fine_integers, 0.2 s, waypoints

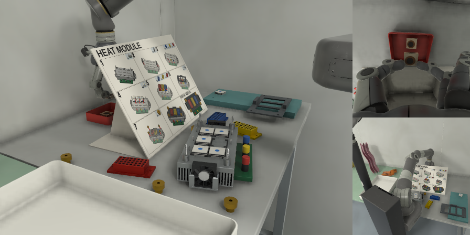R 780 210 83, 0 -3 -100, 32 -95 2, 26, tips 0 -27 158, 30 120 161, 0 22 161, -30 116 163. Base. Camera -67 699 361, 69 -64 -35, -68 -73 0
77982,20952,8324,30752,5056,-86,2566,0,-2682,15803,3034,12000,16125,0,2213,16060,-3034,11580,16341,0,0,0

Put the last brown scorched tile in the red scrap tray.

78009,21032,6957,30755,5042,52,1118,0,-1937,15448,3034,12087,16074,0,1069,15509,-3034,11611,16318,0,12,-1
